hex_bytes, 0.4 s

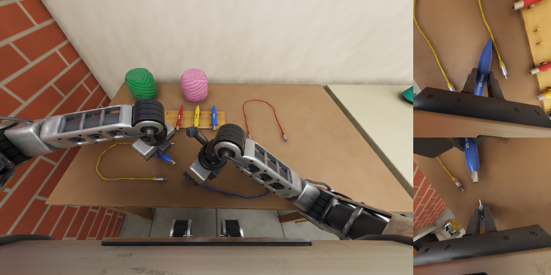R -51 424 160, -47 88 -1, 50 28 82, 11. L -167 413 240, -22 96 15, 58 0 81, 23. Base. Head 0 54. Camera 452, 0 81 59, 100 0 0

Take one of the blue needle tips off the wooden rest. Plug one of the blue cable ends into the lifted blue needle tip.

800800800800800800FFF6C57A48578327E1755FFF800800800800800
